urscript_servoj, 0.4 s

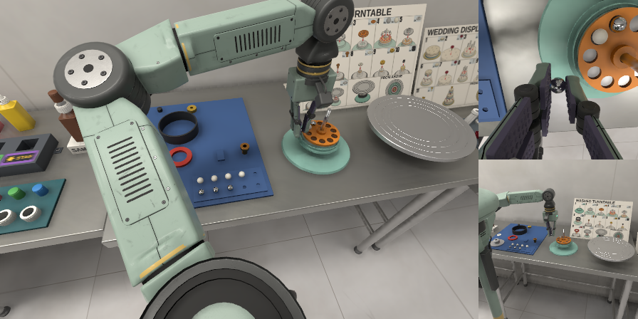R joints -27 110 77 106 66 93 99, 619 -238 113, -1 -6 -100, -2 -100 6, 14. Torso joints 560. Base. Head -10 50. Camera 232 -13 485, 63 -11 -77, -17 -99 0
servoj([-0.4772, 1.9126, 1.3463, 1.8508, 1.1599, 1.6267, 1.7304])
rq_move(226)
set_torso([0.560])
set_base([0.000, 0.000, 0.0000])
set_head([-0.1732, 0.8741])

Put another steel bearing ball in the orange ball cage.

servoj([-0.3700, 1.8876, 1.4174, 1.7672, 1.2171, 1.5879, 1.7212])
rq_move(234)
set_head([-0.1725, 0.8722])
